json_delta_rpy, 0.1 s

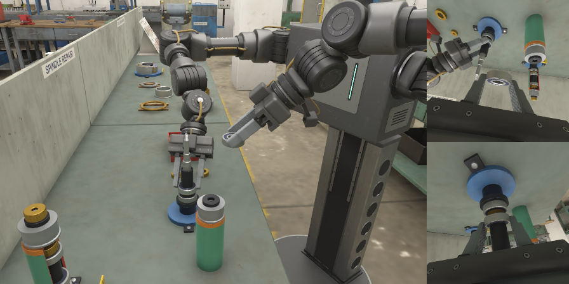R 592 -16 912, 45 55 -71, -77 63 0, 45. L 543 101 1079, 55 -44 -71, 63 78 0, 45. Base. Camera 909 569 1353, -50 -75 -44, -84 55 2

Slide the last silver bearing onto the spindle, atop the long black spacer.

{"right": {"position": {"x": -0.4, "y": -0.4, "z": 1.5}, "rotation": {"roll": 0.2, "pitch": -0.2, "yaw": 0.0}, "grip": 0.64}, "left": {"position": {"x": 8.3, "y": -17.9, "z": -0.5}, "grip": 0.32}}
